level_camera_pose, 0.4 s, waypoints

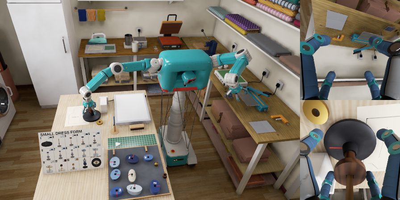R -442 1155 1390, -2 98 22, -78 -15 60, 100, tips 0 -62 123, 62 0 123, 0 51 125, -52 0 126. L 665 882 1291, 55 77 32, -83 44 34, 84, tips 0 48 123, 49 0 123, 0 -49 123, -49 0 123. Base. Camera 1257, 2 60 80, 100 -4 0
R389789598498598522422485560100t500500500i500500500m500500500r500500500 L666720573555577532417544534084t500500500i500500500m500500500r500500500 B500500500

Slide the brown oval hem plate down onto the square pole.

R389789598499597522421485560103t500500501m500504499r497500499 L666720573554577532417544534085
